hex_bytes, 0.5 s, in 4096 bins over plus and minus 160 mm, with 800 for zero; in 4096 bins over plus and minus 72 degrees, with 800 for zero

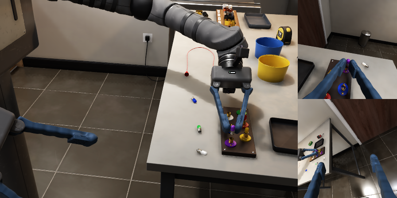R -108 375 370, 79 60 11, -19 42 -89, 124. L 207 491 666, -8 52 -85, -99 3 11, 8. Camera 547, 1 53 85, 100 -1 0

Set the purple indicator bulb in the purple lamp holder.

80080080080080080000079B80283B8038017FCD1F
